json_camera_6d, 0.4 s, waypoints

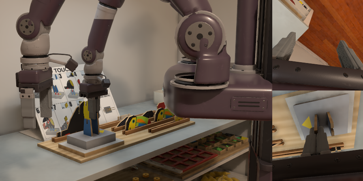R -153 91 1433, 0 98 19, -69 14 -71, 5. L -242 68 967, 0 98 19, -15 18 -97, 94. Base. Camera 1267, 0 -98 -19
{"right": {"position": [-0.153, 0.091, 1.433], "rotation": [0.724, 0.129, -0.678, -0.690, 0.140, -0.710], "gripper": 0.005}, "left": {"position": [-0.242, 0.068, 0.967], "rotation": [0.989, 0.026, -0.146, -0.148, 0.185, -0.972], "gripper": 0.094}, "base": [0.000, 0.000, 0.000]}

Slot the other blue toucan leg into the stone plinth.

{"right": {"position": [-0.153, 0.101, 1.435], "rotation": [0.724, 0.130, -0.677, -0.690, 0.139, -0.710], "gripper": 0.000}, "left": {"position": [-0.242, 0.068, 0.967], "rotation": [0.989, 0.026, -0.146, -0.148, 0.185, -0.971], "gripper": 0.094}, "base": [0.000, 0.000, 0.000]}
